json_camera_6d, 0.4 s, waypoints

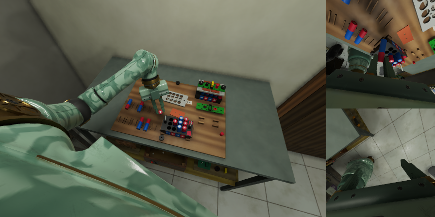R 526 311 348, 0 58 82, 84 44 -31, 110. L -14 6 600, 24 82 53, 96 -29 3, 17. Base. Head 32 55. Camera 608, 0 -58 -82
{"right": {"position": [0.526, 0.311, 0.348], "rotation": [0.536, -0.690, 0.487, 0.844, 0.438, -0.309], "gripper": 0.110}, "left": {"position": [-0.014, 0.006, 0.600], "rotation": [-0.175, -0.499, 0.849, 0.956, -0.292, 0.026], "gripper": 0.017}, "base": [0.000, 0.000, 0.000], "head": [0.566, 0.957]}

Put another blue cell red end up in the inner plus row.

{"right": {"position": [0.527, 0.311, 0.349], "rotation": [0.536, -0.690, 0.487, 0.844, 0.439, -0.308], "gripper": 0.110}, "left": {"position": [0.044, 0.007, 0.594], "rotation": [-0.272, -0.048, 0.961, 0.886, -0.403, 0.231], "gripper": 0.000}, "base": [0.000, 0.000, 0.000], "head": [0.566, 0.957]}
